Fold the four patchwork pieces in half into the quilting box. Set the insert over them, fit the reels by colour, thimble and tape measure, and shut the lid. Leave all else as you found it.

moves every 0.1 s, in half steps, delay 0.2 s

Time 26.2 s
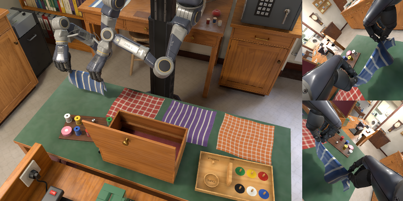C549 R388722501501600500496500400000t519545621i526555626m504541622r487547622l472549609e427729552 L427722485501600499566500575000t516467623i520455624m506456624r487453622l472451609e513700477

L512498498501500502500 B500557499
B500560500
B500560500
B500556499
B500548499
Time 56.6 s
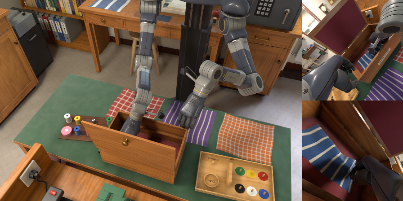C549 R472754409483598510464503407000t511547623i517553625m506545563r490543556l478542551e486717505 L533714409500600500564500577030t515476624i521431625m504431625r488430621l472428609e610706453

R500502503
R500502503
R500502503
R501502502
R501502502
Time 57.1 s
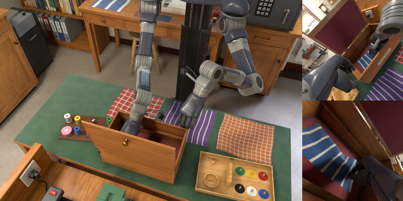C549 R472754409483598510464504407000t510547623i517553625m506545563r490543556l478542551e486717506 L533714409500600500564500577030t515476624i521431625m504431625r488430621l472428609e610706453

hold
hold
R497500502
R492500499
R490500497
R490500497
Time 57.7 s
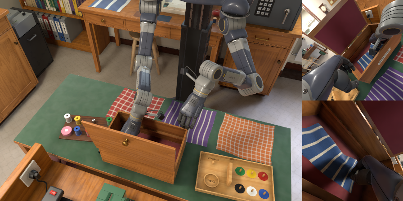C549 R472755409483598510464504407000t510547623i517553625m506545563r490543556l478542551e486717506 L533714409500600500564500577030t515476624i521431625m504431625r488430621l472428609e610706453

R489502499
R488502497
R489502496
R490504497
R489504499
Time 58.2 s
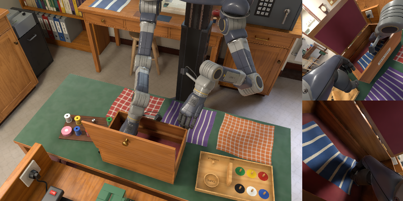C549 R469756407483598510464503407000t510547623i517552625m506545563r490543556l478542551e486716504 L533714409500600500564500577030t515476624i521431625m504431625r488430621l472428609e610706453

R487504500
R489504499
hold
hold
hold
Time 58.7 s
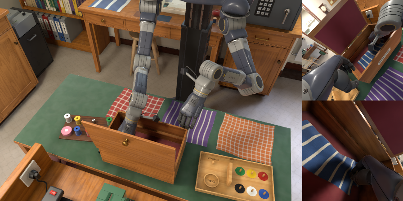C549 R467756406483598510464503407000t510547623i517551625m506545563r490543556l478542551e485715503 L533714409500600500564500577030t515476624i521431625m504431625r488430621l472428609e610706453

hold
R496504501
R492504499
R489504499
R488504497
R488502497
R489502499
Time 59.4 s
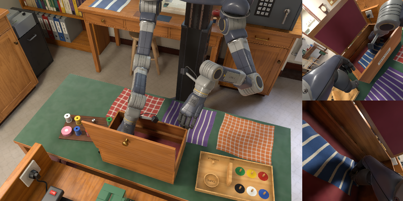C549 R465756405483598510464503407000t509547623i517551625m506545563r490543556l478542551e484714503 L533714409500600500564500577030t515476624i521431625m504431625r488430621l472428609e610706453

R489500496t511524487i504483489
R491498495t510523488
R492500496
R490502497
R489502496
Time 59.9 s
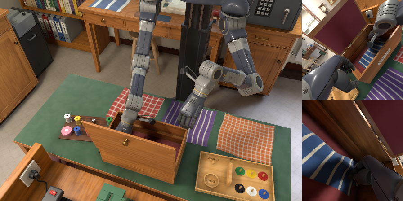C549 R462756403483598510464504407000t508553620i519539620m506546563r490543556l478542551e483712501 L533714409500600500564500577030t515476624i521431625m504431625r488430621l472428609e610706453

R489500496
R492502499t509518491i502489493r500500499l500500499
Rt508510496i501496498m500499499r500501499
Rt508508498i500498500
Rt508511495i501494497m500499500
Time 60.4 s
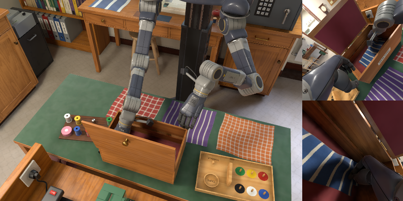C549 R460757401483598510464503407000t508553621i519540620m506546562r490543556l478542551e483710499 L533714409500600500564500577030t515476624i521431625m504431625r488430621l472428609e610706453

Rt509516493i502491495
R500496503t510520490i503487492r500499500
R502486503t510522489i503484490
R502470503i503485490
R504454505t510521490i503487492
R505444506499500498500t510523488i503485490
R506440508498498497500t510523487
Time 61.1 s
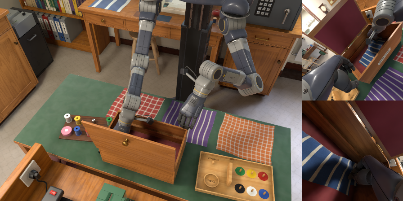C549 R461751402483598510464503407000t509553621i519538619m506546562r490543555l478542550e482710499 L533714409500600500564500577030t515476624i521431625m504431625r488430621l472428609e610706453

R506440508496496495500t510522487
R507440509495496494500
R508440514497496492500t509520489l501500500
R511442517497496492500t508512495i502493495m501500498r499501498l500501499
R512442518496496495500t507504500i501501499m500501498l500501498
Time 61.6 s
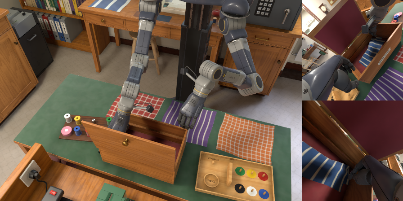C549 R463737403487599506467502406000t509555619i519538619m506546562r490543555l478542550e482710499 L533714409500600500564500577030t515476624i521431625m504431625r488430621l472428609e610706453

R513444520496494495500t506496504i500509502r500501498
R513446520497494492500t505493504i499511503m500498500r500500501l501500501
R512458518i499510503m500497502r500499503l501498503
R508470514499498496500t504496502i500508503m500497503r500498504l501498504
R503484508m500497504r500498504l501498504
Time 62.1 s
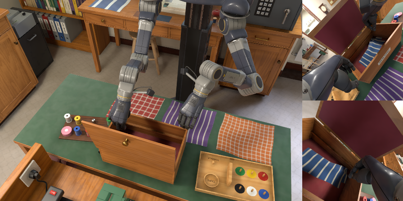C549 R466722408492600502471500404000t508551623i519543619m506547562r490544554l478543549e481709499 L533714409500600500564500577030t515476624i521431625m504431625r488430621l472428609e610706453

Rt504496502m500498504r500499503
Ri501508503m500498504r500500502
R500500503t503497501
Rr500500501l501500501 Lt501499500i500498500
Ri501507503 Lt520495500i501489501m500492502r499498501
Rt502496502 Lt543472490i503458495m500475504r498483502l498493500
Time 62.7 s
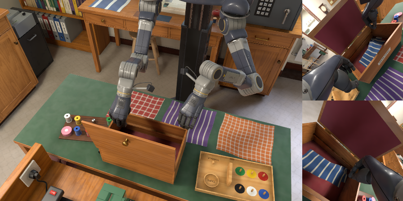C549 R467719408494600502472500404000t509549623i520545619m506546564r490542560l478540554e481709499 L533714409500600500564500577030t515476624i521431625m504431625r488430621l472428609e610706453

Ri501506503 Lt550452474i504440482m500442496r497459499l495483498
Rt501496502i501506503 Lt531439459i504448477m500431480r496437482l490465489
Ri502505502m501498503 Lt502445458i503468478r497444474l490459479
Ri501503501 Lt488465472i502485487m501477484l494471483
Rt501501500 Lt489484488i501496497m501490491r499492493l498488491
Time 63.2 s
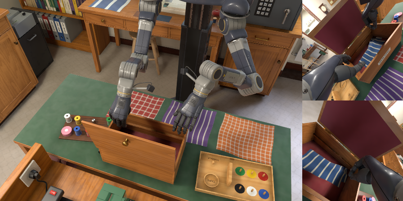C549 R467719409494600502472500404000t509546624i521549621m506545566r490542560l479540555e481709499 L533714409500600500564500577043t570432602i525373612m504376624r485389621l467410607e610706453

Rt500501500m500500501 Lt493498501i501505505m500509507r500505504l499495495
Lt494508511i502513511m500562519r502537521l501511508
Ri499499500 Lt487516517i502523516m501603491r505586507l508552514
Rt500503499i498499501 Lt479520515i502519513m501591449r507597464l516580488
Lt480513508m502547443r506564439l514566459
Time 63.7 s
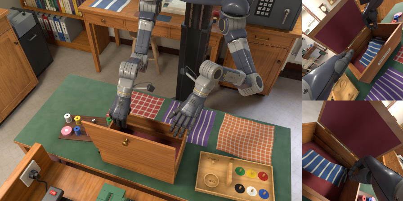C549 R467719409494600502472500404000t510543625i522552622m506545568r490542560l479540555e481709499 L533714409500600500564500577008t555403582i528369608m504390626r484380615l461387594e610706453

Ri498499500 Lt488508502i500507504l512529453
Ri499498500 Li500507503
Lt499503501m500499494r500499495
R497498510t501501500i500499500 Li500503501l500499497
R492498529t500492502i499508501m500500502r500500502l500500502 L495498504498504501500t500502501
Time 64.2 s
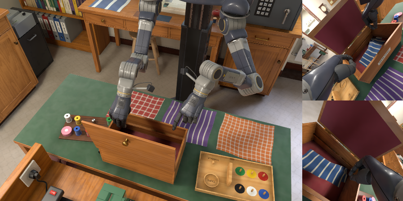C549 R467719409494600502472500404000t510544625i519551624m506544568r490542560l479540555e481709499 L533714409500600500564500577000t534419593i529389621m506461568r491463560l478463556e610706453

R487498554499496498500t499478503i500520502l500499504 L488498504498508501500t499501500l500500499
R478498579498494497500t499475502i498527501m500500502l500499504 L479498506498512501500
R473498595499492496500t502478500i498521500m500499505r500500502 L472498507497516502500
R473498598500492497500t503489498r500500502 L467500506497518502500
R478500594500492497500t503494498i498504500m500500503r500500502 L463500501498516501500
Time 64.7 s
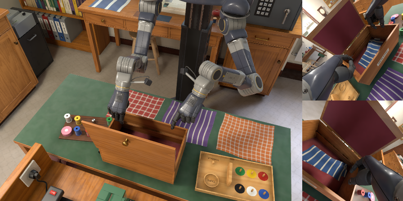C549 R463719421495600500475499403021t509523628i518573625m506544570r490542562l479539558e479718508 L530714409499600499569501572000t533422594i529390621m506460564r490462559l478463555e608706453

R481500589501492494500t502497498 L459498499498516501500
R482500583501490494500t502498499i499500500r500499501 L454498500498518504500
R482500578500490497500r500499501 L451500503498518504500
R487500574500492497500 L450500501497518502500
R489504570500494497500t501500500 L446502499497520505500
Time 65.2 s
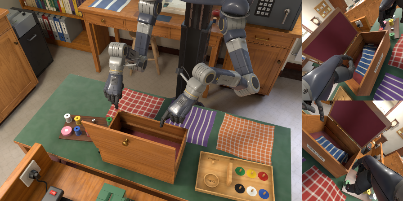C549 R458719443498600499482499402033t513514625i516580625m506544574r490541565l479539559e478725518 L520714409497600498579504561000t532422594i529390621m506460564r490462559l478463555e604704451

R493512565502494499500r500500501 L440508499497522505500
R493520562502494499500 L432514498498522504500e463486489
R493528559502494499500t501500499i499500500 L424520494498522504500e456482489
R495536555502494499500 L419526491498524507500
R497540551500494500500 L413530490498524507500
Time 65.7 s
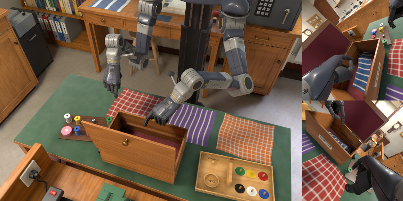C549 R455722461500600499488499401033t514514625i516579625m506544574r490540566l479539559e480730529 L503716408493600497589507544000t532422594i529390621m506460564r490462559l478463555e595701448

R497544548500494500500 L407532489497522505500
R499546541501494502500 L407532489497522505500
R501538530501494502500 L424528491497518505500
R501526520 L448520495498512504500
R503512510 L476508499
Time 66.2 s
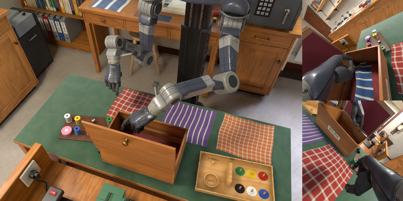C549 R454733474499600499494499400033t515514624i515579625m506544574r490540566l479539559e488735543 L479724405489599498596512524000t532422594i529390621m506460564r490462559l478463555e576696447

hold
hold
hold
hold
hold
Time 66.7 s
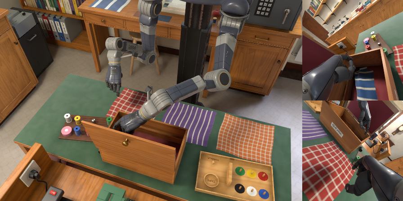C549 R454737477499600500495500400033t515514624i515579625m506544574r490540566l479539559e490736546 L472727404487599498597513518000t532422594i529390621m506460564r490462559l478463555e569693448

L503498500
R502498499
L503498500
hold
R501500502
hold
L501506502
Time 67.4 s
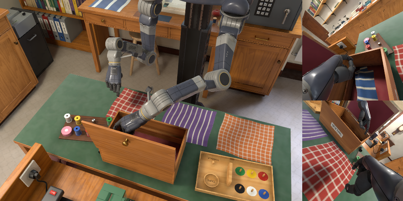C549 R454737476499600500495500400033t515514624i515579625m506544574r490540566l479539559e490736546 L472727404487599498597513519000t532422594i529390621m506460564r490462559l478463555e569693448

L501516502
L500530503
L497540502500502500500
L495546504
L495546504
L497546502500502500500
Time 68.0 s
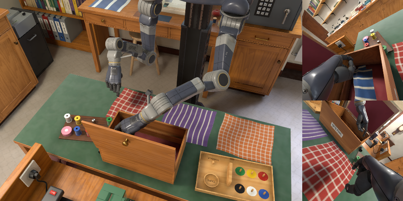C549 R454737477499600500495500400033t515514624i515579625m506544574r490540566l479539559e490736546 L471733404487599498597513518000t532422594i529390621m506460564r490462559l478463555e568695449

L497546502
L497546502
L498546504499500498500
L498546504
L498546504
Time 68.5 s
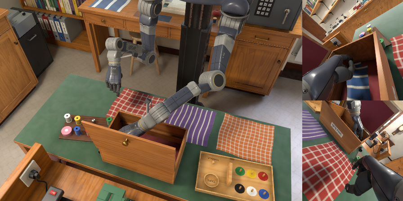C549 R454737477499600500495500400033t515514624i515579625m506544574r490540566l479539559e490736546 L470746404487599498598513517000t532422594i529390621m506460564r490462559l478463555e565698452

L498538504
L500528503
L502516503
hold
hold
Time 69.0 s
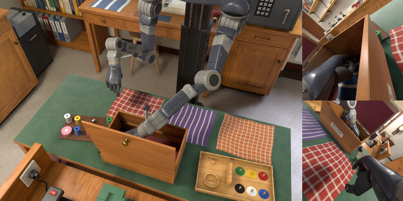C549 R454737477499600500495500400033t515514624i515579625m506544574r490540566l479539559e490736546 L469758404488599498598512517000t532422594i529390621m506460564r490462559l478463555e561700455

L501498502
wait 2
L502500503
L502502503i499500501
L502504503
L502506503
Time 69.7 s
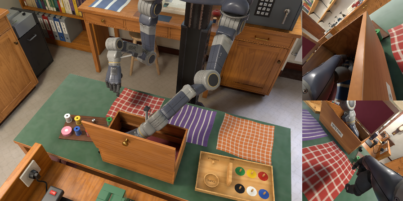C549 R454737477499600500495500400033t515514624i515579625m506544574r490540566l479539559e490736546 L469759404488599498598512517000t532422594i529390621m506460564r490462559l478463555e560700455

Li500502501
hold
hold
Li500503501
hold
Li500504500
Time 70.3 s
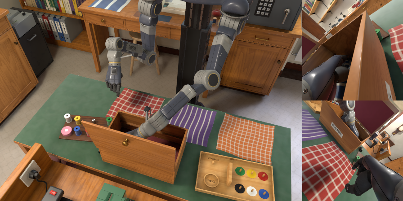C549 R454737477499600500495500400033t515514624i515579625m506544574r490540566l479539559e490736546 L468759404487599498598514517000t532422594i529388621m506460564r490462559l478463555e560700456

Li500505501
Li500505501
L507502505500502497500
L510502510500504497500i500505502
L510502513499504496500i500505502
L511502514
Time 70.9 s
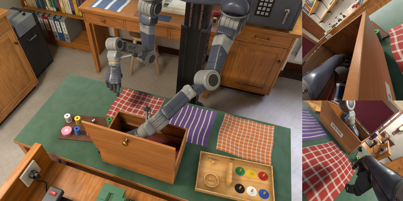C549 R454737477499600500495500400033t515514624i515579625m506544574r490540566l479539559e490736546 L469759405487599498598513516000t532422594i529389621m506460564r490462559l478463555e560700456

L511502514501504494500
L513502513
L510504513501504494500
L510504513501504494500
L511504514501504494500
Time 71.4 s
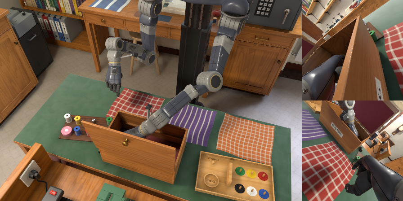C549 R454737477499600500495500400033t515514624i515579625m506544574r490540566l479539559e490736546 L471759407489599498598511513000t532422594i529390621m506460564r490462559l478463555e563702455

L513504513
L511504514501504494500
L511504514
L509504511502504496500i501504502
hold
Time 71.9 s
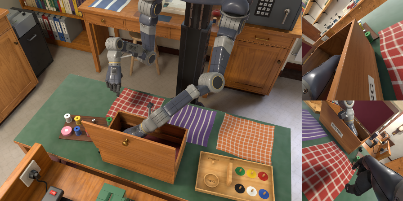C549 R454737477499600500495500400033t515514624i515579625m506544574r490540566l479539559e490736546 L472758410491600499599509510000t532422594i528390621m506460564r490462559l478463555e566704455

hold
hold
hold
L503490500
L504478499
L505460496i500502500
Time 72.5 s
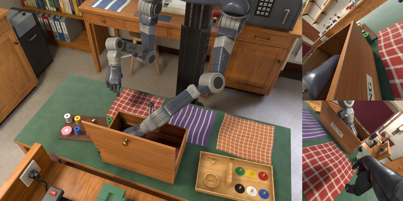C549 R454737477499600500495500400033t515514624i515579625m506544574r490540566l479539559e490736546 L473758411492600500599508509000t532422594i529392622m506460564r490462559l478463555e566704455

L505446496499498498500i500498499
L506440498499494498500i500496499
L510442500500488497500
L510442503500486497500
L514442504500484497500
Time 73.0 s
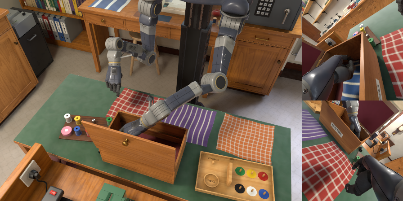C549 R454737477499600500495500400033t515514624i515579625m506544574r490540566l479539559e490736546 L474746410493600499599507512000t532422594i529391622m506460564r490462559l478463555e568702453

L516442508500484497500
L517444509499484498500e517488486
L520444512499486498500
L523446513500486497500
L518456514502488499500
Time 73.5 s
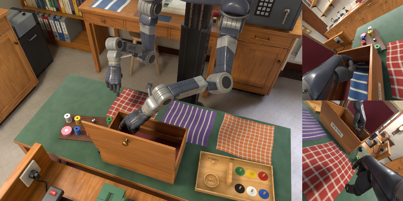C549 R454737477499600500495500400033t515514624i515579625m506544574r490540566l479539559e490736546 L478731411495600498596505527000t532422594i529390622m506460564r490462559l478463555e573700450

L513468510502492499500
L508484507502496499500
L504494502
hold
hold
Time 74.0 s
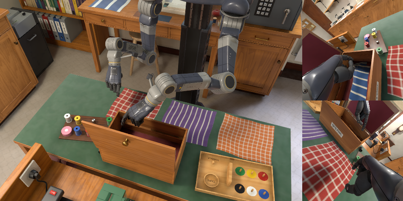C549 R454737477499600500495500400033t515514624i515579625m506544574r490540566l479539559e490736546 L481722413496600498594504535000t532422594i529390622m506460564r490462559l478463555e576698448

Lt500502503i499500500m500500501
Lt499515516i498501501m500502512
Lt494545531i496503502m499490541r500500502l500500501
Lt489571528i496504502m500459557r500498505l501500501
Lt487568515i496504502m500435546r500499505l501499504
Lt487551500i498502501m501444521r500499504l501499502
Lt492526495m502469502
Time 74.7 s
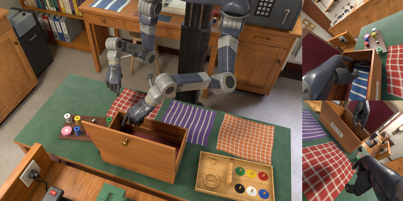C549 R454737477499600500495500400033t515514624i515579625m506544574r490540566l479539559e490736546 L481722413497600498594504535024t528461624i526392623m505452605r490462561l478463555e576698448

Lm501489499r500499501l500500501
Lr500499501l500500501
hold
Rt500497501i501504501m500500504 Ll500499501
Rt500490502i503510502m499502521
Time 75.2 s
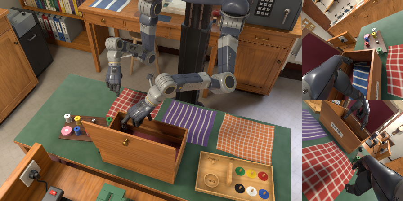C549 R454737477499600500495500400033t515514624i515579625m506544574r490540566l479539559e490736546 L481722413497600498594504535096t515512623i524394624m506394625r491460565l479462558e576698448

Rt500481501i505519501m498523542
Rt501478498i506518499m499555545
Ri506513498m501553529
Ri504508498m502536510
Rt500497499m501518500
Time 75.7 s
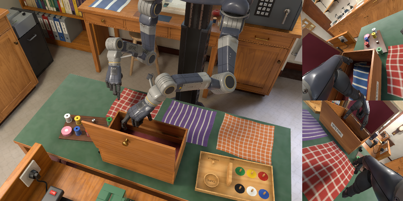C549 R454737477499600500495500400081t515493625i521600626m504578623r490540566l479539559e490736546 L481722413497600498594504535096t515512623i524394624m506394625r491460566l478461559e576698448

hold
hold
R500500503t500512501i500493501m500493499 L507498515500494500500t500486502i500507501m500508500
R498500504t500517501i500488501m500488499 L512496531500488500500t500482502i500512501m500512500
R497502505499502498500i500487501m500489500 L520496548500484500500t500484501i500513500m500512500
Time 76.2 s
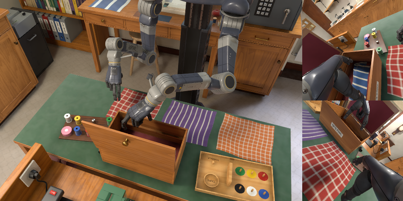C549 R454737477499600500495500400096t515488623i524606624m506606626r490540566l479539559e490736546 L481722413497600498594504535096t515512623i524395624m506394625r491460566l478461559e576698448

R497504505t500512500i500489500m500488500 L523496558499480498500t500488500i500511500m500512500
R495504504t500514500i500489500m500488500 L524498563500476497500t500488500i500512500m500512500
R495504504500502500500t500508500i500490500m500488500 L523498561502476499500t500491500i500513500m500512500e509518511
R495504504t500506500i500489500m500489500 L522498559502476499500t500494500i500510500m500511500e505514509
R497504502498502501500t500503500i500496500m500495500 L520498558502478499500t500496500i500501500m500501500
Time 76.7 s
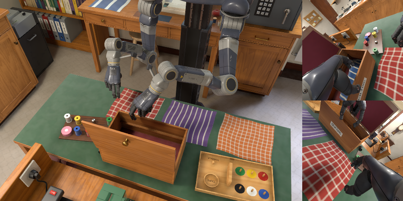C549 R453738477500600499494499400059t515512624i523586626m506586625r490540566l479539559e490736547 L487722427498600498586503552058t515488625i524415625m506414625r491460566l478461559e580705451

R500504503498504501500t500498500m500499500 L519502559502478499500t501485498i500504500m500505499r500499498l500500499
R500504503500506500500t500507499i500497499m500497499r500500499 L518506558502478499500t500499500i500502500m500502500r499500500l501500500
R501504502500506500500t500501500i500497500m500498500r500499500 L518516558502478499500t501490498i500509499m500509498r500500499l501500499
R502506503500506500500t500507500i500496500m500496500r500500499 L518528558500478497500t499507501i500501500m500501501r500500502l500500501
R502506503500506500500t500499500i500501500m500501500r500500501 L515538554500478497500i500499500r500500501l500500501
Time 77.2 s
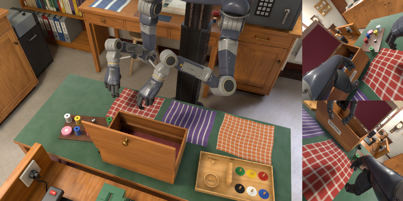C549 R452739478500600499490499401044t515518624i523577625m506577625r490540566l479539559e492736548 L492723444498600498571502571039t515478624i524425625m506424625r490460565l479461559e580711457

R502506503500506500500i500501500m501500500 L514544550500478500500m500497501e498526527
R504508502498506501500i500501500 L512546541500480500500t500503500i500498500e504524525
R504512502498506501500 L512548534500486500500
R501516502500506500500 L511554527500492500500
R501520502 L509556521
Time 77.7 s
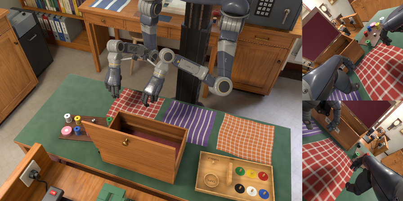C549 R452742478500600498484498401045t515517624i523577625m507577625r490540567l479539559e494737551 L495735457499600498557502582045t515483624i524423625m506423625r490460566l479461560e580719464

R501520502500504500500 L506548513
R501514502 L505536509
R501506502 L504518505
hold
R501500502
